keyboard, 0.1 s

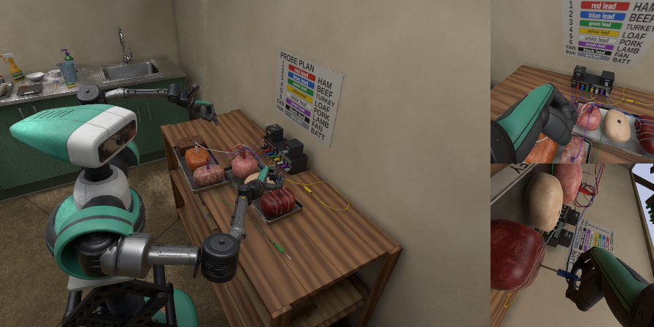R 148 744 935, 93 27 25, -22 -13 97, 1, tips 16 35 106, 19 56 108, 7 46 62, -10 44 56, -22 42 51. L -136 604 1176, 51 81 -30, -46 -4 -88, 0, tips 21 -44 80, 17 -47 124, 6 -43 74, -10 -40 66, -22 -38 60. Base. Camera 905, 0 57 82, 100 0 0

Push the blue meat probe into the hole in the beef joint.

R> x1 thumb 0 2 -2 index 0 -2 -2
